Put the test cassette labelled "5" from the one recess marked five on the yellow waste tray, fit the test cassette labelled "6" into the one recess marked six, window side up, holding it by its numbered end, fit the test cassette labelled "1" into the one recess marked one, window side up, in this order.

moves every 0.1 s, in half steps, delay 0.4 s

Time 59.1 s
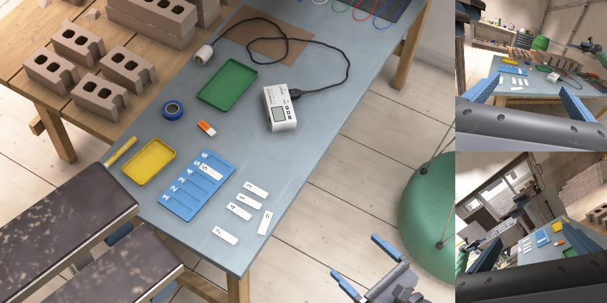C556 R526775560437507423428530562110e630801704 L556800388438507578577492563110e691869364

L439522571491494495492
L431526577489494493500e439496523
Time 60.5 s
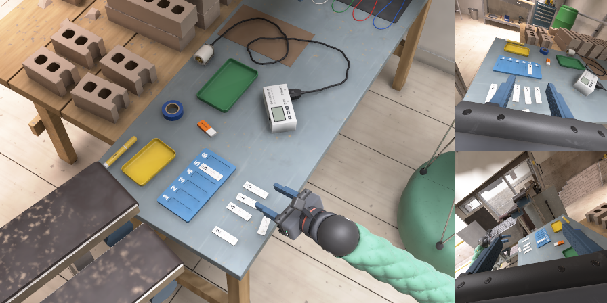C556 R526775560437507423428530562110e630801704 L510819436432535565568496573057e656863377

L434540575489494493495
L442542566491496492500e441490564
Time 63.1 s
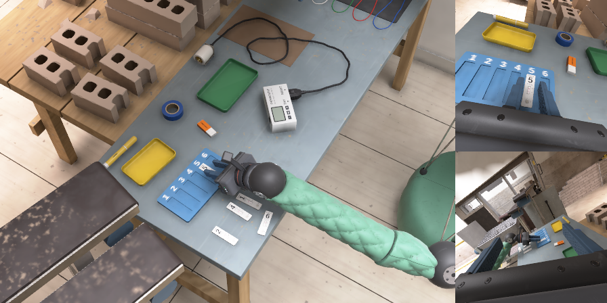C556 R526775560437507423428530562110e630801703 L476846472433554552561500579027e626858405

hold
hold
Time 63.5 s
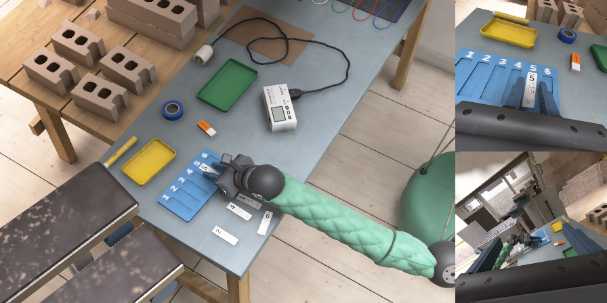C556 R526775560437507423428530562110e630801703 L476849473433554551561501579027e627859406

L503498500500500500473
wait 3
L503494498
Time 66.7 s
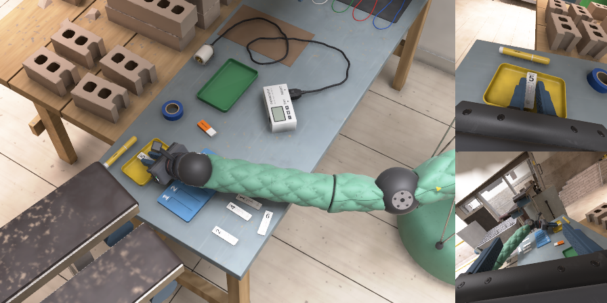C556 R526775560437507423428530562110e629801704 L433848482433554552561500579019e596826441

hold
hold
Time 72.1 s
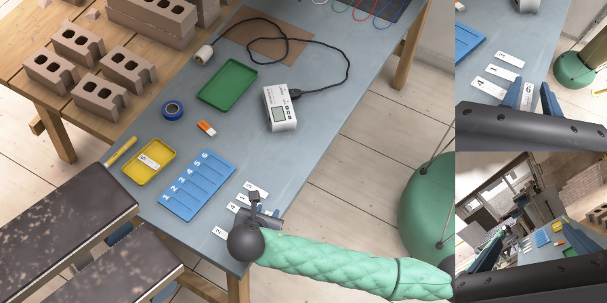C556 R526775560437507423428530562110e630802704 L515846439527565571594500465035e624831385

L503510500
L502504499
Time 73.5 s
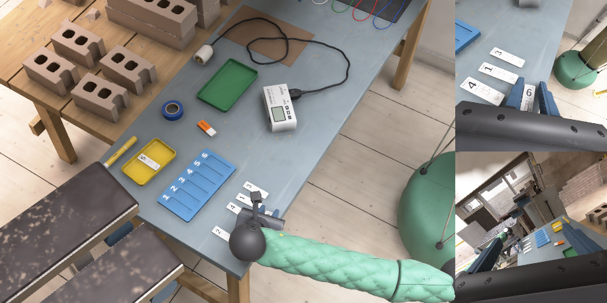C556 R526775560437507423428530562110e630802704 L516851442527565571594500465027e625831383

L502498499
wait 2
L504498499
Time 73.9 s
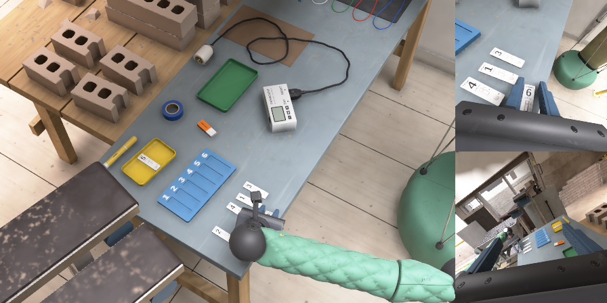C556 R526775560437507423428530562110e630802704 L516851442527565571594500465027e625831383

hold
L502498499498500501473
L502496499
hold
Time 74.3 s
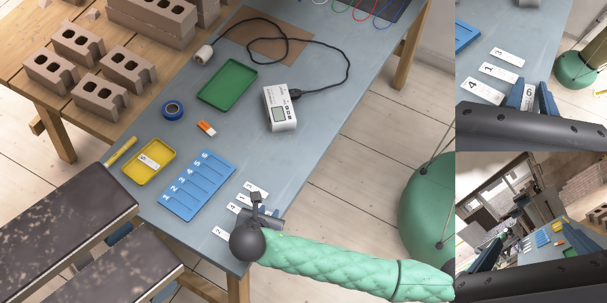C556 R526775560437507423428530562110e630802704 L516851442527565571594500465027e625831383

hold
hold
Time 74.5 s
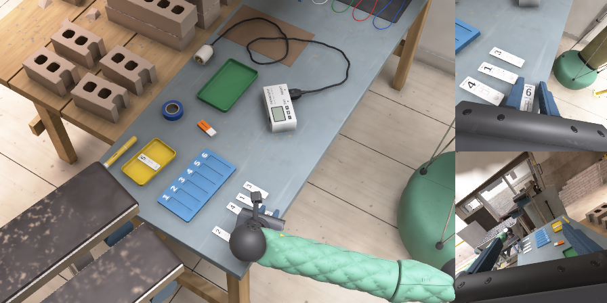C556 R526775560437507423428530562110e630802704 L516852442527565571594500465027e625831383

L502492499
L503484500
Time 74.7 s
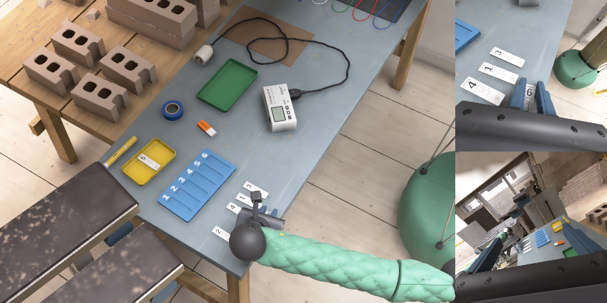C556 R526775560437507423428530562110e630802704 L516851442527566571593500465019e625831383

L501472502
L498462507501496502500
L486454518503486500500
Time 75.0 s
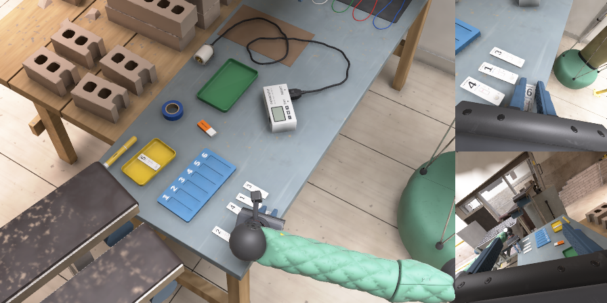C556 R526775560437507423428530562110e630802704 L516851442527565571593500465019e625831383

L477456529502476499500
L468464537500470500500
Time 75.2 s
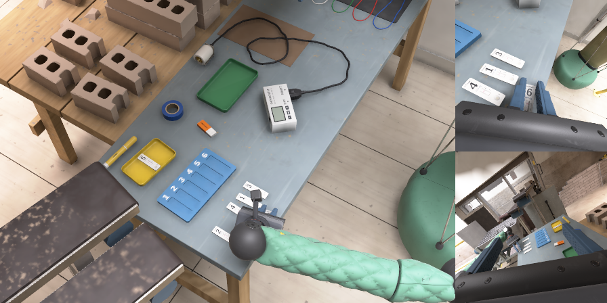C556 R526775560437507423428530562110e630802704 L516850442527566571594500465019e625831383

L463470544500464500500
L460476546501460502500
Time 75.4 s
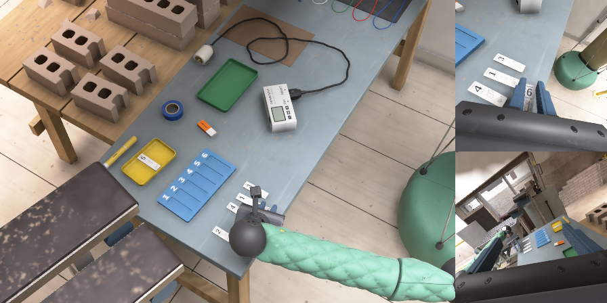C556 R526775560437507423428530562110e630802703 L515846443525565571594500467019e625829383

L457482546501460502500
L459488548501460502500
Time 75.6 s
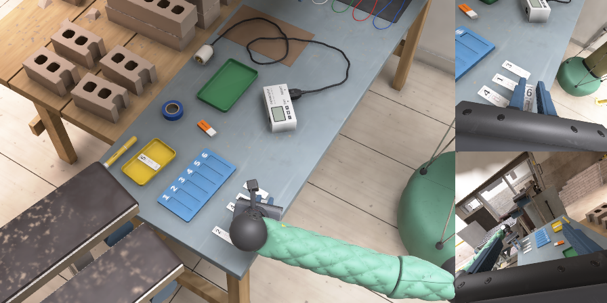C556 R526775560437507423428530562110e630802704 L512842446519565574597500476019e624828383

L459492548500460500500
L459494545500460500500
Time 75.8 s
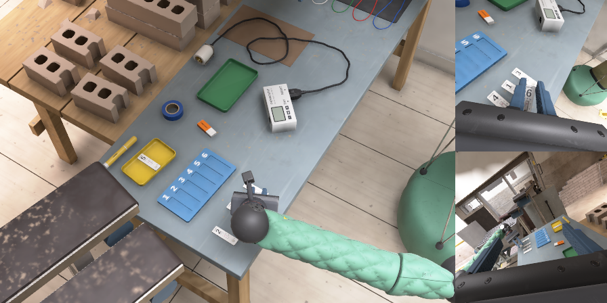C556 R526775560437507423428530562110e630802704 L508839451509565575599499488019e624828383

L457496546501458502500
L459498545500460503500
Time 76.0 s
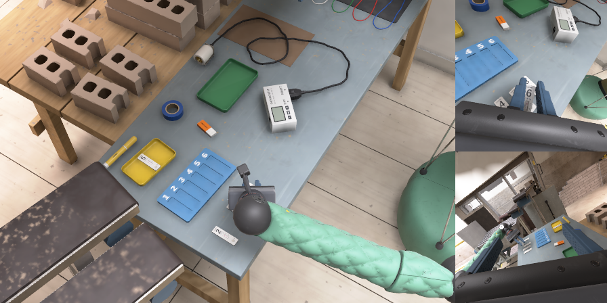C556 R526775560437507423428530562110e630802704 L503838456498565576600500503019e624829384

L461500544498460501500
L459500545500460500500
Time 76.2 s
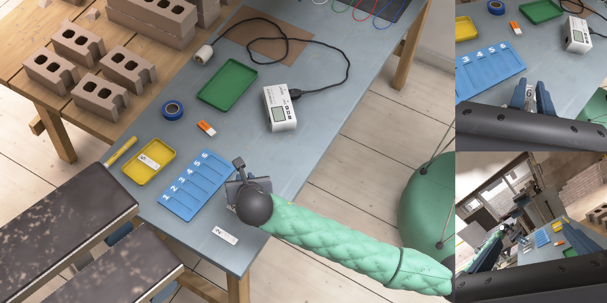C556 R526775560437507423428530562110e630802704 L498837461487565575599499517019e624830384

L459504542501460502500
L461508541501460502500
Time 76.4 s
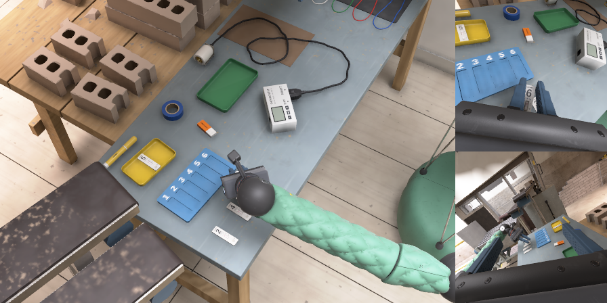C556 R526775560437507423428530562110e630802704 L493837465477565572595500531019e623830385

L464510538500462500500
L469512535498466501500
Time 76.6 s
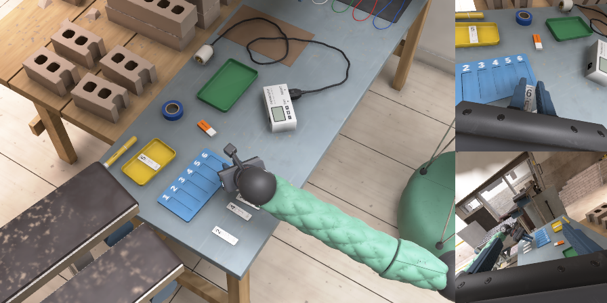C556 R526775560437507423428530562110e630802704 L489837470466565568590500545019e622830386

L472514529498472501500
L479520524501474502500
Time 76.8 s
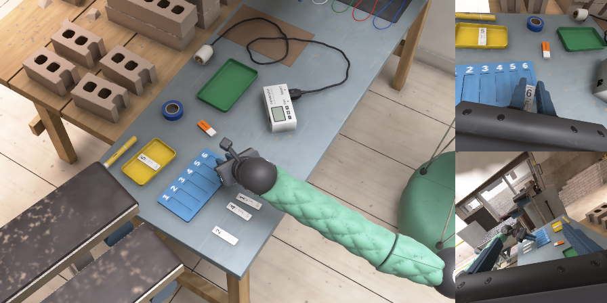C556 R526775560437507423428530562110e630801703 L484838474457565563583500556019e621830388

L484526518500478500500
L490528510
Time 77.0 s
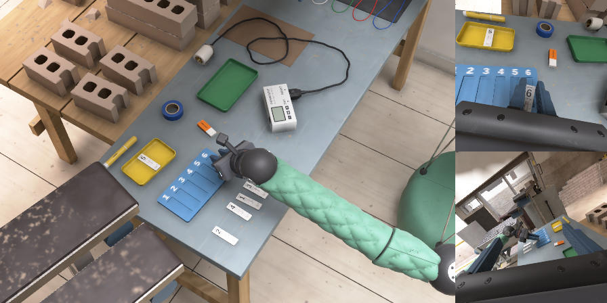C556 R526775560437507423428530562110e630801704 L480840479449565557574499567019e619830390

L497522505
L501514502
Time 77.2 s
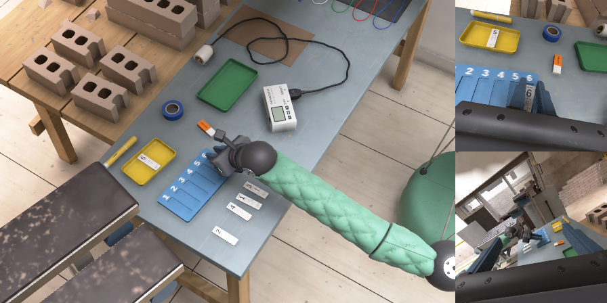C556 R526775560437507423428530562110e629801703 L477842482444565551568500574019e617830393

hold
hold
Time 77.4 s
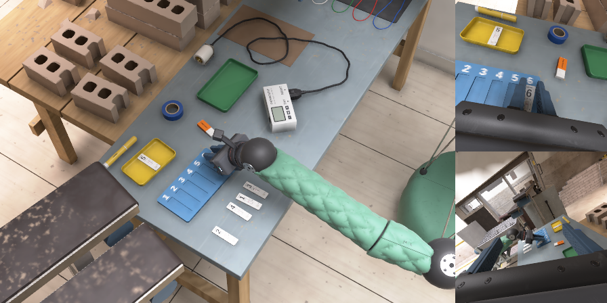C556 R526775560437507423428530562110e629801703 L476845483441565547562500578019e617831394

hold
L502498499500496500500
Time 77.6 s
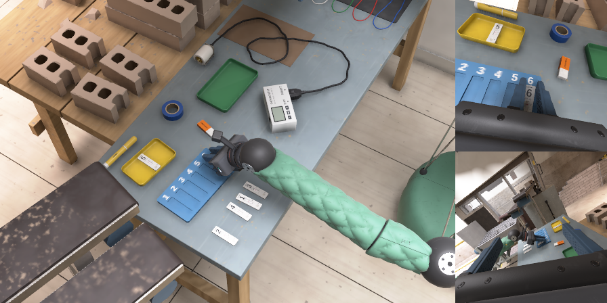C556 R526775560437507423428530562110e629801703 L475847484440565547562500579019e616832396

L500500500500494500500
L501500502
L503500500501498502500
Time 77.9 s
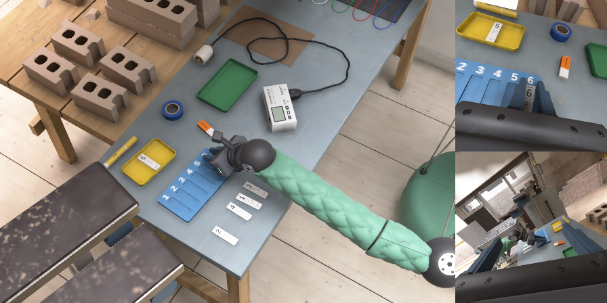C556 R526775560437507423428530562110e630801704 L475848484440565547562500579019e616832396

hold
hold
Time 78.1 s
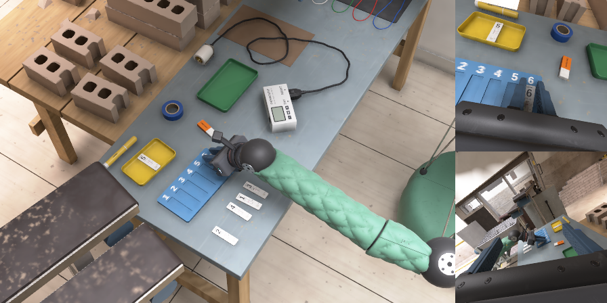C556 R526775560437507423428530562110e630801704 L475848484440565546560500580019e616832396

L503498500
L503500500
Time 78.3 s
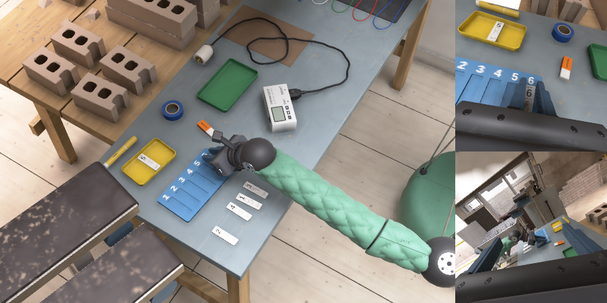C556 R526775560437507423428530562110e629801704 L475848484439565545560500580019e616832396

L503504500
L504504499
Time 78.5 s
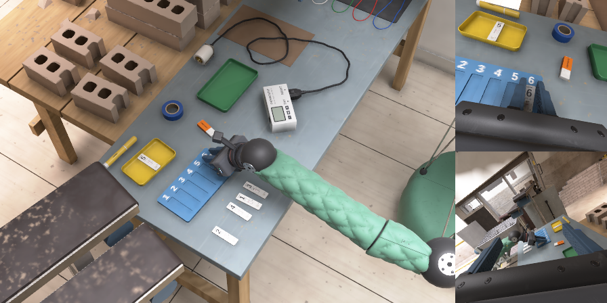C556 R526775560437507423428530562110e629801704 L475848484439565545559500580019e617833396

hold
hold
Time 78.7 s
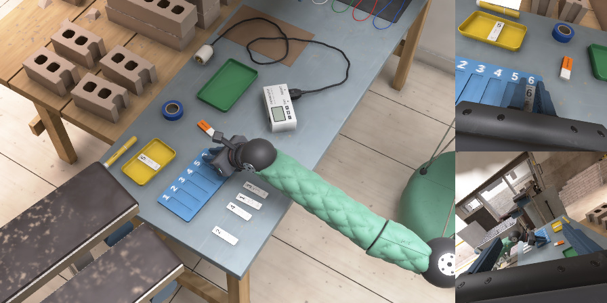C556 R526775560437507423428530562110e629801704 L475849484439565545559500580019e617833396

hold
L503498500500500500510
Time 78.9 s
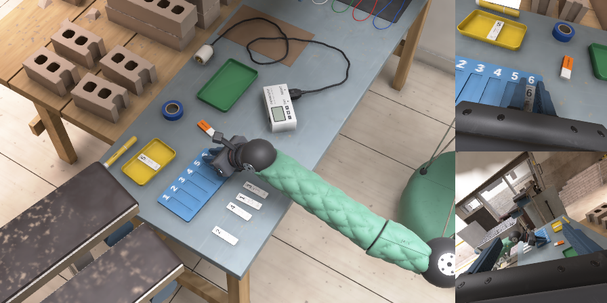C556 R526775560437507423428530562110e629801703 L475849484439565545559500580019e617833396

L503498500500500500507
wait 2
L502498499
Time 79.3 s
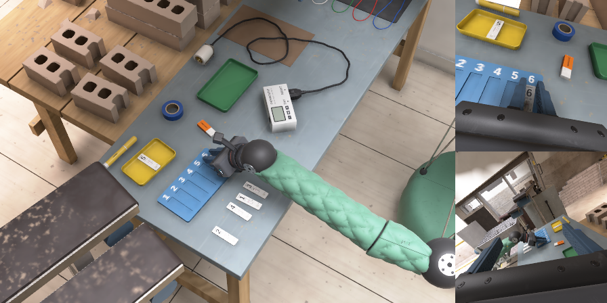C556 R526775560437507423428530562110e630801704 L475850484439565545560500580019e617833396

hold
hold
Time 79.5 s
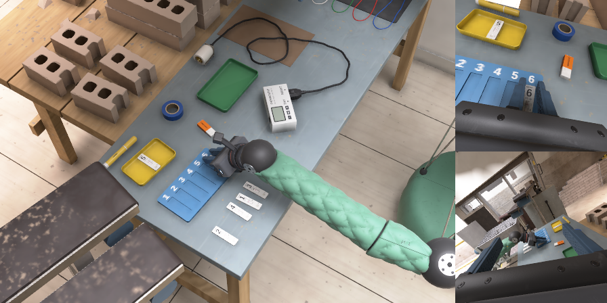C556 R526775560437507423428530562110e629801704 L475850484439565545560500580028e617833396

hold
hold
L502492499
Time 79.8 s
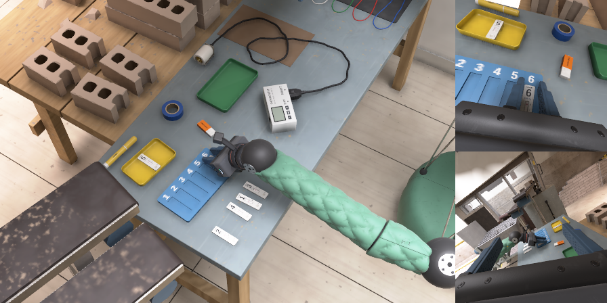C556 R526775560437507423428530562110e629801704 L475850484439565545560500580026e617833396

L503484498
L505470496
L510460490
L523452474501498502500
L537452456502496503504
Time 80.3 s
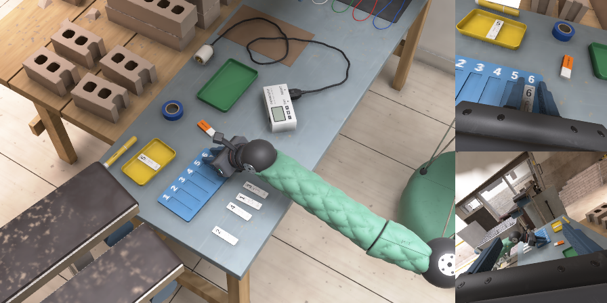C556 R526775560437507423428530562110e629801704 L475850484439565545560500580026e617833396

L554460432504494505500
R504496499 L565472418505494506506
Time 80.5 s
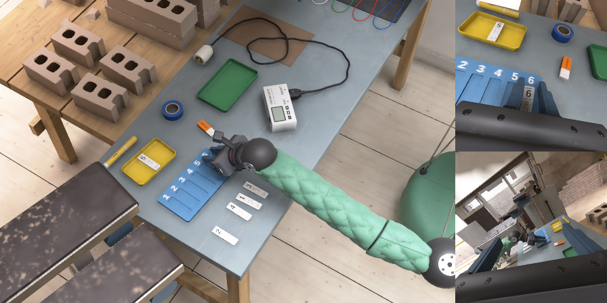C556 R526775560437507423428530562110e629801704 L475847484439565545560500580026e617832395

L571488412505494506500
L572498413505494506500
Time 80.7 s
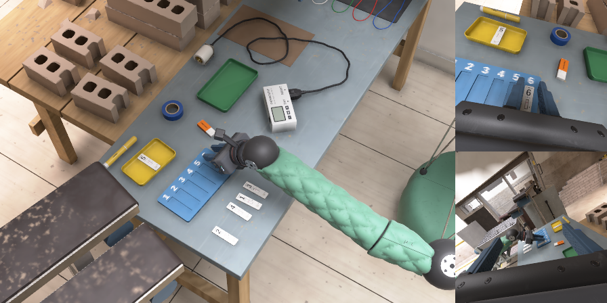C556 R526775560437507423428530562110e629801703 L477843482438565545559500581026e618831393

L564504419505496506500
L557512433504496505500
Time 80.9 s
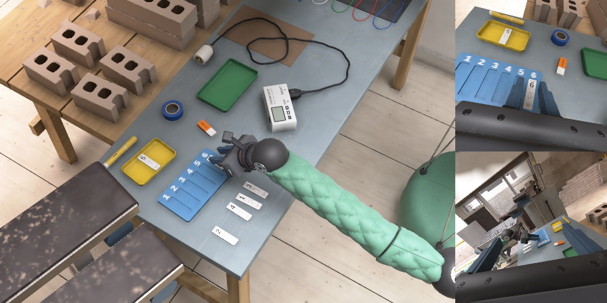C556 R526775560437507423428530562110e629801703 L482838476436563544557500582030e623830386

L544520445502496503500
L535526457502496503503
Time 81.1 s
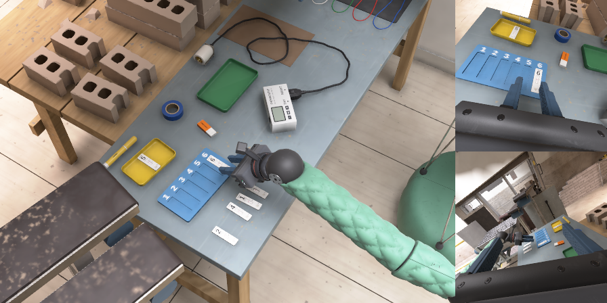C556 R526775560437507423428530562110e630801703 L489837467434561544555500583032e631832378

L521528476
L513526487
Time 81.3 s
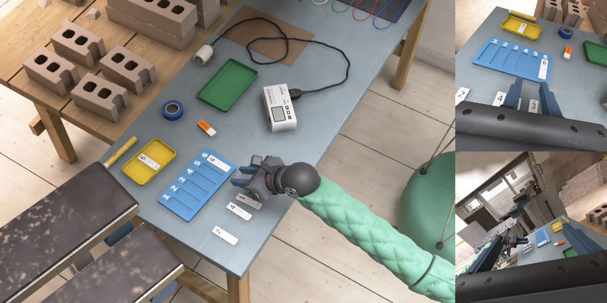C556 R526775560437507423428530562110e630801704 L496838458432558544554500584032e639834371

R504496502 L506514495
hold
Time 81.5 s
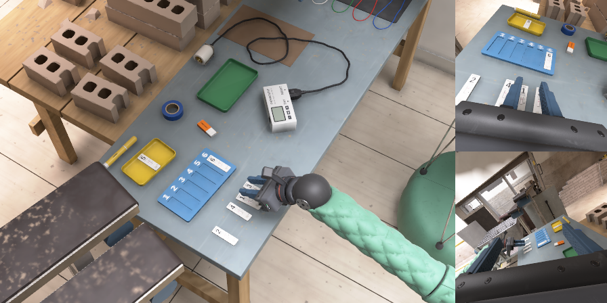C556 R526775560437507423428530562110e630801704 L501840452430557543552500585032e646836366

hold
hold
